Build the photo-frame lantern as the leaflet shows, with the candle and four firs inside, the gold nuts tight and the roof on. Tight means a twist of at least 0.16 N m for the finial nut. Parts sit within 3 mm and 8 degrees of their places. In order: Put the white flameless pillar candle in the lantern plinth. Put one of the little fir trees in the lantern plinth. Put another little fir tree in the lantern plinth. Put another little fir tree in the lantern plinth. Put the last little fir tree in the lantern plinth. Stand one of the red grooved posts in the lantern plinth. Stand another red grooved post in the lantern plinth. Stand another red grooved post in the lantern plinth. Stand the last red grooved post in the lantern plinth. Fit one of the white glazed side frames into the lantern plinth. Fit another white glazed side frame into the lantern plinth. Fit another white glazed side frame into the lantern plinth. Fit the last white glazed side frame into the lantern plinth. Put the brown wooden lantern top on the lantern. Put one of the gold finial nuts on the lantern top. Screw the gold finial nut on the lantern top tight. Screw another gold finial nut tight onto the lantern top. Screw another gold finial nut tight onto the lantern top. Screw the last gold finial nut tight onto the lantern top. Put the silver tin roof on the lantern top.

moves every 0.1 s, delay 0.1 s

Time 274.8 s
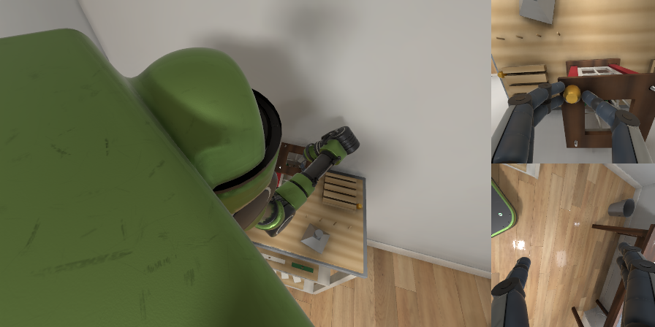C554 R602721188542591502590458503126t500425646i512574647m488574647e509654184 L568697380503600499410503543024t500521645i512480647m488480646e519649314 E568555

Lt500495500i500506500m500505500
Lt500501500i500500499m500505500
L499500499500505500500t500499499i500502499m500501500
L499500499500514500500t500490496i500509497m500506498
L498500499500523500500t500480492i500515495m500511495
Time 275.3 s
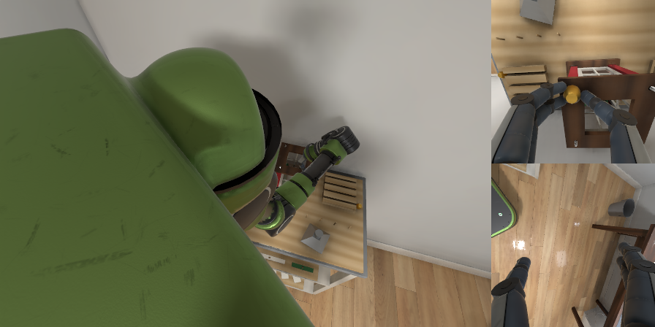C554 R602721188542591502590458503126t500425646i512574647m488574647e509654185 L568697380503600498410503543020t500519646i512481647m488484647e519649314 E568555

L499499499500529500500i500515495m500512495
L499499499500527500500i500515494m500512495
Lt500481491i500517493m500514494
Lt500479490i500519492m500516493
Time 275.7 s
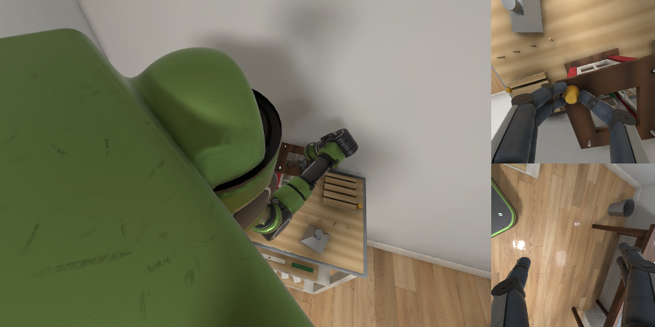C554 R602721188542591502590458503126t500425646i512574647m488574647e509654184 L568697380502600497424503565015t500516645i512483647m488484646e517650311 E568555

Lt500478489i500520492m500517493
hold
hold
L499498499500510500500
